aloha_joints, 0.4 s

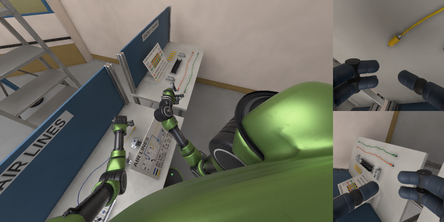R joints -15 -8 131 -68 -59 -153, 517 -308 400, 45 -68 -57, -69 14 -71, 24, tips 0 -21 129, 12 20 130, -12 20 131. L joints -16 14 77 -23 -77 -72, 609 71 89, 28 -38 -88, 17 92 -34, 24, tips 0 21 129, 12 -20 130, -12 -20 130. Torso joints 816. Base. Camera 97 -31 949, 49 -24 -84, -44 -90 0
[-0.282, 0.244, 1.343, -0.406, -1.353, -1.251, 0.19, 0.000, 0.021, 0.129, 0.012, -0.020, 0.130, -0.012, -0.020, 0.130, -0.260, -0.132, 2.286, -1.191, -1.029, -2.673, 0.19, 0.000, -0.021, 0.129, 0.012, 0.020, 0.130, -0.012, 0.020, 0.131, 0.816, 0.000, 0.000, 0.000]

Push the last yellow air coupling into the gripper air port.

[-0.379, 0.327, 1.193, -0.591, -1.298, -1.543, 0.19, 0.000, 0.021, 0.129, 0.012, -0.020, 0.130, -0.012, -0.020, 0.130, -0.260, -0.132, 2.286, -1.191, -1.029, -2.673, 0.19, 0.000, -0.021, 0.129, 0.012, 0.020, 0.130, -0.012, 0.020, 0.131, 0.816, 0.000, 0.000, -0.001]
